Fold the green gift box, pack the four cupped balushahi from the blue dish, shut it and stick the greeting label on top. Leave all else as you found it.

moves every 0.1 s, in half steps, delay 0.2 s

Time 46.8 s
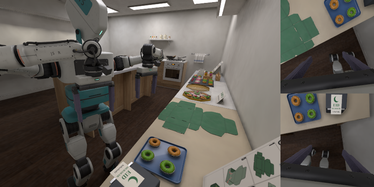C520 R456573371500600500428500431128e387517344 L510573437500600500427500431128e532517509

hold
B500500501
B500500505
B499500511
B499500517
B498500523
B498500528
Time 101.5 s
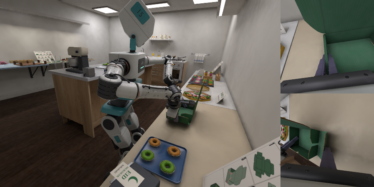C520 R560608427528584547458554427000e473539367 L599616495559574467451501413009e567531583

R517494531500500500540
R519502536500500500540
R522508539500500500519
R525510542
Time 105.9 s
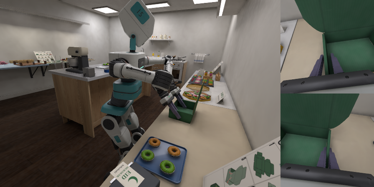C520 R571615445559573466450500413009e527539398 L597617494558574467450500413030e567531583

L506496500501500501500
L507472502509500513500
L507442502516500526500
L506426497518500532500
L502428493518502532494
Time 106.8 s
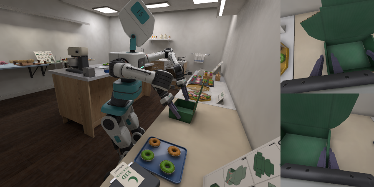C520 R571615445559573466450500413009e527539398 L598599492535591478450499413027e566513577

L461494398496504528500
L461496398496504525495
L458498400498504521500
L455502403498502515500e489518413
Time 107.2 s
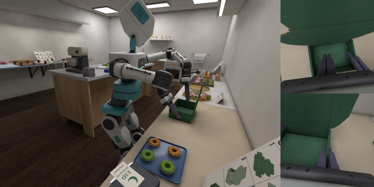C520 R571615445559573466450500413009e527539398 L591594473512597478449487415004e568514560

L454510407e483512418
L455518414499500501500e480514424
L469534442e486520448
L487548471e494526476
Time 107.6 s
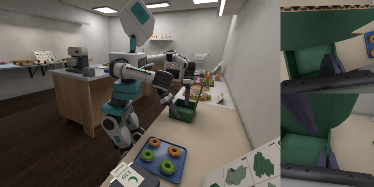C520 R571615445559573466450500413009e527539398 L581594452500597477449480416000e566519540

L499550493e500522492
L501540499
L503534500
hold
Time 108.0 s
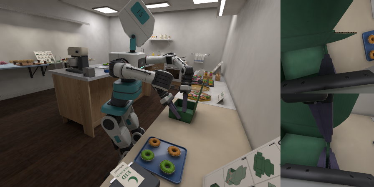C520 R571615445559573466450500413009e527539398 L576602443500597476449480416000e564523532

L503532500
hold
hold
R503514500503500503509 L503534500
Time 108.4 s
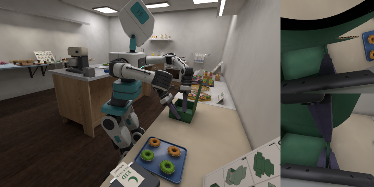C520 R571615445559573466450500413009e527539398 L576602443500597475449479417000e564524533

L503536500
hold
hold
hold
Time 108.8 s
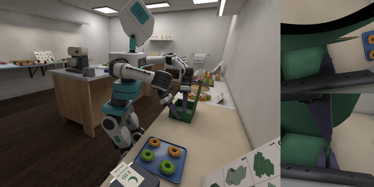C520 R571616445559574467450500413010e526539398 L576602443500597475449479417000e564524533

hold
hold
R504506499499500501520
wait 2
R504504499501500501500
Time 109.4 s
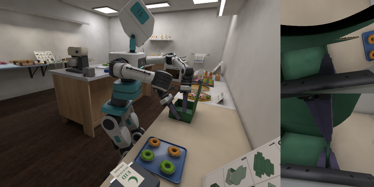C520 R571616445559574466450500413010e527539398 L576602443500597475449479417000e564524533

R503502497
hold
L504516502
L504482504
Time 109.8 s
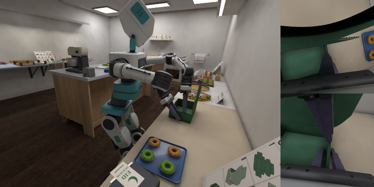C520 R571617445558574467451500413030e526540398 L576602443499597475449478417000e564524533

R499476501505500509500 L514454525504500496510
R488428505513500523500e477440472 L529440565508498490500e508448547
R476402500520498534508e458422454 L540454598512498486523e509444570
R464404487518494535500 L548474616515498484500e509454575
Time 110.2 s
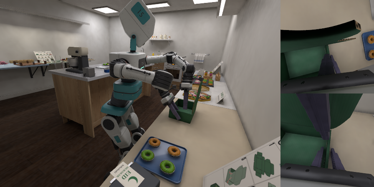C520 R571613445554578469450500413030e526538397 L578596447501598478449482416000e564521534

R451432461514484528514 L552480620513506485507e508466587
R437472433508474517500 L551474621511518488500e505474595
R428500411504470513508 L547464614507534493505e501484602
R424510407503468516500 L543456604503548497500e496494603
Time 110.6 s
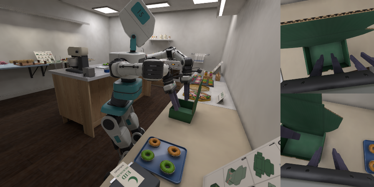C520 R562595440538591482458500409044e513524385 L588589472512598486445495416030e566511551

R425508409506468516506 L538450598499556499500
R425508409509468513500 L535450595497558500500
R425508406507468507507 L535450592499560501500
R425508406503468500500 L537450591499560501500
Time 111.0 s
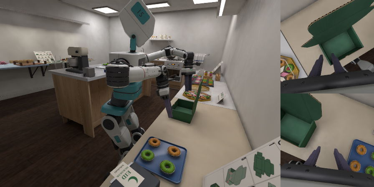C520 R546596420531595495481501402057e479528368 L597579495510598482419497441035e565509575

R425508406497468497509 L526462571497546500500e488504540
R425508406493468495500 L511484533500522500500
R431522406492474497500e384530551 L504498507
R444546408494482500500e424520542
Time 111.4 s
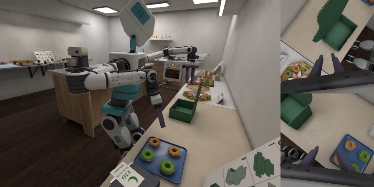C520 R530598399532595504506503400073e442537370 L603570512502598478403496475035e562512589

R465548432499488501500e462508524
R483526467e487504509 L500502500
hold
hold
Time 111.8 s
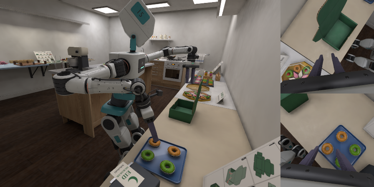C520 R520606383532594507518501402073e423541379 L603570512501598479403496475035e562512589

hold
hold
R504526502497500500500
R510550505
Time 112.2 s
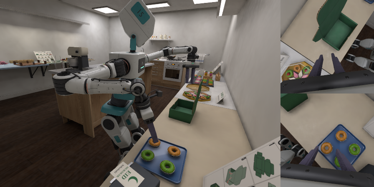C520 R520606382532594506518500402073e423541379 L603570512501598479403496475035e562511589

R513556505
R513548502500502500500
R508528500
hold
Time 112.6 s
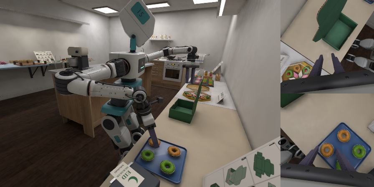C520 R522615383532595505518499402073e426540377 L603570512501598479403496475035e562511589

hold
R501502501500500500486
hold
hold
R501502499
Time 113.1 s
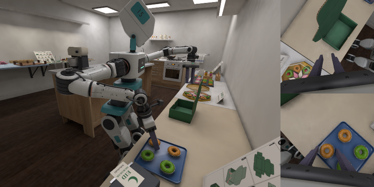C520 R523617383532595506518500402073e427539376 L603570511501598479403496475035e562511589

hold
hold
R486460496
R477422499500502500500e468514521
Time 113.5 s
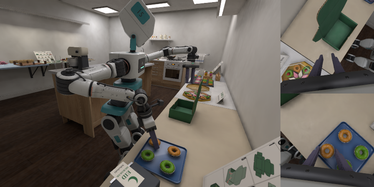C520 R523617384532595505518500402061e427539376 L603570512501598479403496475035e562511589

R493412522500508500500e488512508
R520426549500514500500e525502486
R550452573503522503500
R569478588505526506500
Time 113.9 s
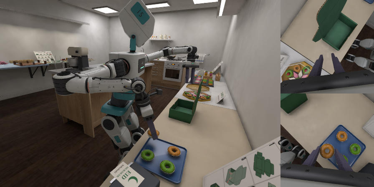C520 R521602386533594504513499401061e423541379 L603570512501598479403496475035e562512589

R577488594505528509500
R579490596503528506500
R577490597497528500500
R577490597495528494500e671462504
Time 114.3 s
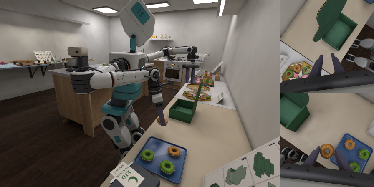C520 R536597405528596500494501400061e447535369 L603570511501598479403496475035e562511589

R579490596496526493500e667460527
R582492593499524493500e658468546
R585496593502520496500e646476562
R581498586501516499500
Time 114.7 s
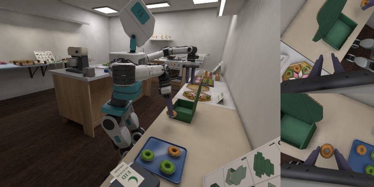C520 R552595426530595490474498404059e485527370 L603570512502598479403496475035e562511589

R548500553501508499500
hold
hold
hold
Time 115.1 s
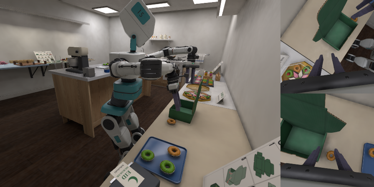C520 R565595441530595487464498407059e511523383 L603570512501598479403496475035e562511589

hold
R450504489500478500514
R406512480500456500500
R425546479501460499500
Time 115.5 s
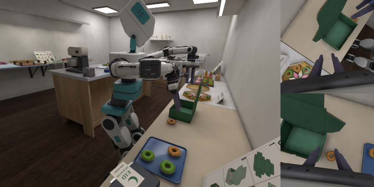C520 R564595440530595488467499406059e510523383 L603570512501598479403496475035e562512589

R468576486503474500500
R492558494501488501500
R497520497
hold
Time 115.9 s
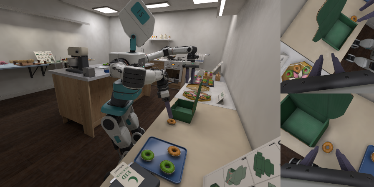C520 R551606436533595497491500400073e495530373 L603570511501598479403496475035e562512589

hold
hold
hold
hold
R510526499e511506506
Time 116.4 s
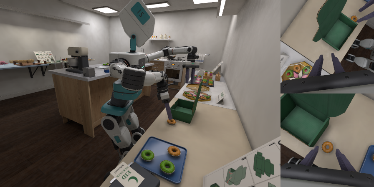C520 R551607436533594497492500400073e494531372 L603570512501598479403496475035e562512589

R520550495e517512506
R522556494e517520506
R516548497
R507528499
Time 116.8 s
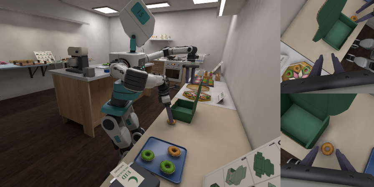C520 R554613436532595497491500400073e496533373 L603570511501598479403496475035e562512589

R503508500
R500500500
R500500500500500500486
hold
hold
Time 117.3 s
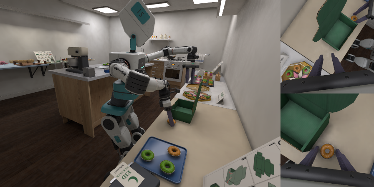C520 R555619436533594497492500400073e498535374 L603570512501598479403496475035e562511589

hold
hold
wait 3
R486456502
R476414500500502500500
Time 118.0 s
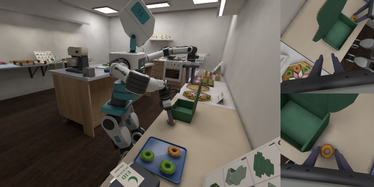C520 R555619436533594497492500400061e498535374 L603570512501598479403496475035e562511589

R485400489500518500500
R508410485499534501500
R547434504499542501500e561460531
R580460535500540500500e600462560
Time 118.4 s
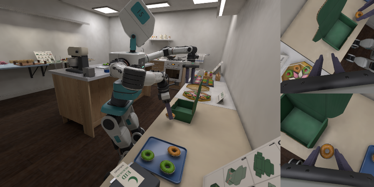C520 R552604435533594496486500401061e494530373 L603570512501598479403496475035e562511589

R594482566500528500500
R593496585500516500500
R590500594500510500500
R590502596501508499500
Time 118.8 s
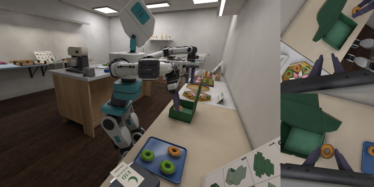C520 R567594441530595487460500408061e512523384 L603570512501598479403496475035e562512589

R593502597500506497500e574504606
R589504592500506497500e563502611
R575520577500506497500
R557536557
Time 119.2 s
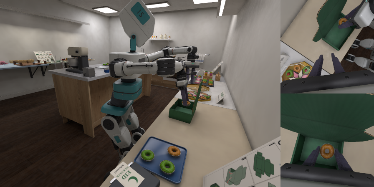C520 R587595462528595484453499412061e532523407 L603570511501598479403496475035e562511589

R533528530
R511510509501500499500
hold
hold
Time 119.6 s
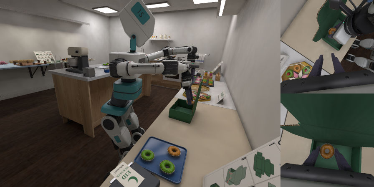C520 R599600475528595483450499413061e539527424 L603570512501598479403496475035e562512589

R501502499500498497500
hold
R500516500500500500500
R500544500
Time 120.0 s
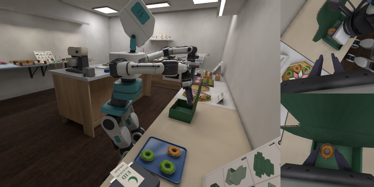C520 R599600475528594484451500413061e539527424 L603570512501598479403496475035e562512589

R500564500
R500566500e504532507
R500556500e503522506
R500542500
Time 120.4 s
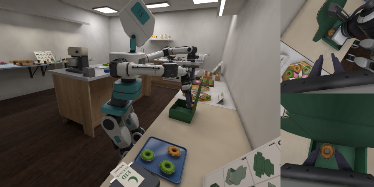C520 R599608475528595484450500413061e539532424 L603570512501598479403496475035e562512589

R500524500500500500512
R500510500
R500502500
hold
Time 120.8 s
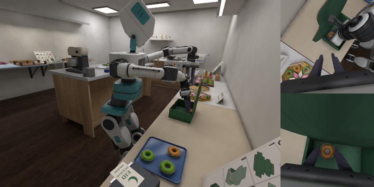C520 R599618475528595484451500413061e540536425 L603570512501598479403496475035e562512589

hold
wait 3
R500444500
R497392497
R484380482500502500500e487434471
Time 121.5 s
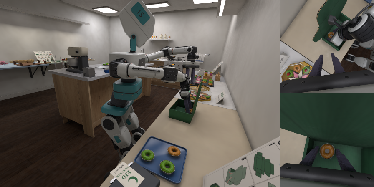C520 R599618475528595484451500413073e540536425 L603570512501598479403496475035e562512589

R468400462500504500500e477440451
R445442431500506500500e465460426
R425484409500508503500
R416504398500510503500
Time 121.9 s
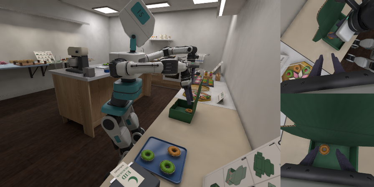C520 R596595471529594483449500414073e537524418 L603570512501598479403496475035e562512589

R414504397499510501500
R413504398499510501500e421500404
R414506397500512503500e414498414
R419508393500514503500
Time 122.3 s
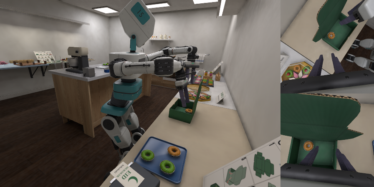C520 R579593450528594482444501417073e524523397 L603570511501598479403496475035e562512589

R426510389500516503500
R435510384499520501500
R442512380499524501500
R449512376500528503500e396518462
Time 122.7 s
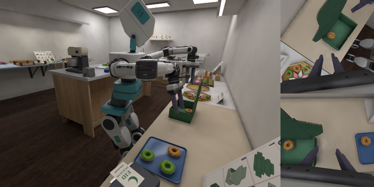C520 R562594427526594480436501423073e503524378 L603570512501598479403496475035e562512589

R454512375500528503500e397514472
R457514375499528501500e406518483
R458518376499528501500e411522489
R459536383499520501500e420522495
